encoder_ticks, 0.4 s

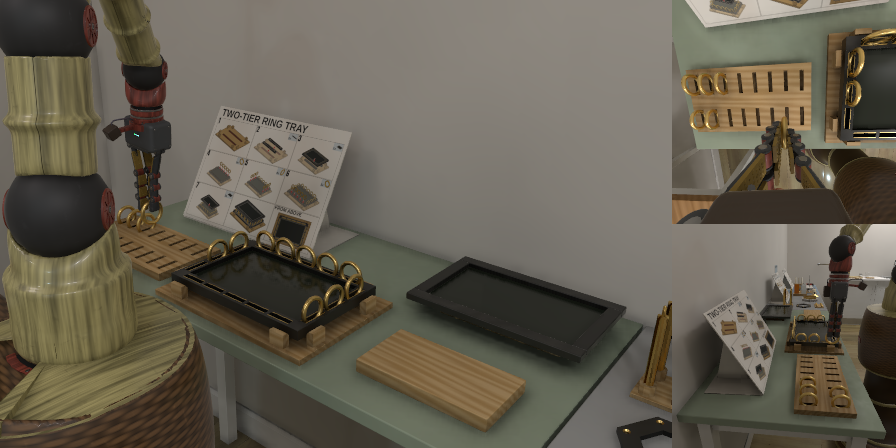R joints -46 8 33 95 4 41 39, 403 401 134, 0 7 -100, 7 -100 -7, 7. Torso joints 248. Base. Camera -325 -807 635, 68 63 -37, 69 -73 2
1528,2141,2427,3125,2096,2512,2489,7,248,0,0,2048

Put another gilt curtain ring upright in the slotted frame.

1644,2052,2460,3233,2098,2472,2369,0,248,0,0,2048
